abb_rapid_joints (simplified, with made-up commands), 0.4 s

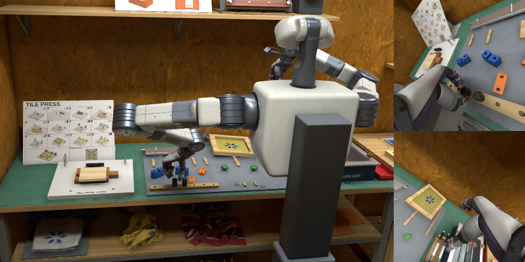R joints 91 33 -67 97 -119 94 -123, 612 -125 405, 0 0 -100, 100 0 0, 96, tips 15 -12 123, 21 106 124, 4 106 125, -13 107 122, -28 104 102. L joints 65 71 -104 127 23 -82 120, 410 350 69, 0 0 -100, -70 -71 0, 34, tips 15 -22 124, 24 -71 125, 6 -71 125, -10 -40 67, -21 -39 60. Torso joints 822. Base. Camera -1133 538 869, 92 -16 -36, -16 -99 4
T_ROB_R: MoveAbsJ [90.7,33.5,-67.1,97.3,-119.3,94.3,-123.4], v10, fine, tool0;
T_ROB_R: g_MoveTo 96.0;
T_ROB_R: Set_thumb [15.0,-12.0,123.1];
T_ROB_R: Set_index [21.1,105.6,124.2];
T_ROB_R: Set_middle [4.0,106.3,125.3];
T_ROB_R: Set_ring [-12.5,106.7,121.6];
T_ROB_R: Set_little [-28.1,104.4,102.2];
T_ROB_L: MoveAbsJ [64.9,70.7,-104.4,127.3,23.3,-82.1,119.6], v10, fine, tool0;
T_ROB_L: g_MoveTo 33.8;
T_ROB_L: Set_thumb [15.4,-22.1,124.3];
T_ROB_L: Set_index [23.7,-70.8,125.2];
T_ROB_L: Set_middle [6.0,-71.0,125.4];
T_ROB_L: Set_ring [-9.9,-40.1,66.6];
T_ROB_L: Set_little [-21.5,-39.4,59.8];
Set_torso [822.4];
Set_base [0.0,0.0,0.0];

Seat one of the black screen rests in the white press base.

T_ROB_L: MoveAbsJ [62.4,69.0,-105.1,124.5,20.9,-80.6,121.5], v60, fine, tool0;
T_ROB_L: Set_thumb [15.2,-22.6,123.7];
T_ROB_L: Set_index [23.8,-71.0,125.3];
T_ROB_L: Set_middle [6.0,-71.1,125.4];
T_ROB_L: Set_ring [-9.9,-40.2,67.1];
T_ROB_L: Set_little [-21.3,-39.5,59.8];
Set_base [0.0,0.1,0.0];
